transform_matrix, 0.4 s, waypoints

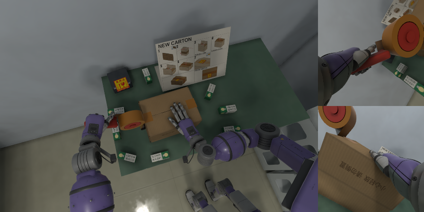R 513 100 134, 48 6 -88, 88 -5 48, 30, tips 57 103 75, 27 143 97, 4 154 101, -18 146 96. L 630 433 277, 43 17 -89, -80 52 -29, 0, tips 65 -96 79, 21 -39 78, 4 -39 71, -12 -42 65. Base. Camera 351 281 987, 32 -15 -94, -41 -91 0
right matrix: 0.011 0.879 0.477 0.513 0.997 -0.047 0.064 0.100 0.078 0.475 -0.876 0.134; gripper: 0.030; thumb: 0.057 0.103 0.075; index: 0.027 0.143 0.097; middle: 0.004 0.154 0.101; ring: -0.018 0.146 0.096
left matrix: -0.408 -0.805 0.432 0.630 -0.839 0.517 0.171 0.433 -0.360 -0.293 -0.886 0.277; gripper: 0.000; thumb: 0.065 -0.096 0.079; index: 0.021 -0.039 0.078; middle: 0.004 -0.039 0.071; ring: -0.012 -0.042 0.065
base: 0.000 0.000 0.000

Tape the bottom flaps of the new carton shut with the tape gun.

right matrix: 0.011 0.898 0.440 0.511 0.997 -0.041 0.059 0.100 0.072 0.438 -0.896 0.122; gripper: 0.014; thumb: 0.056 0.104 0.074; index: 0.027 0.141 0.099; middle: 0.006 0.147 0.108; ring: -0.016 0.134 0.107
left matrix: -0.400 -0.800 0.447 0.625 -0.729 0.573 0.375 0.399 -0.556 -0.176 -0.812 0.319; thumb: 0.065 -0.096 0.080; index: 0.021 -0.040 0.070; middle: 0.005 -0.041 0.064; ring: -0.012 -0.044 0.061
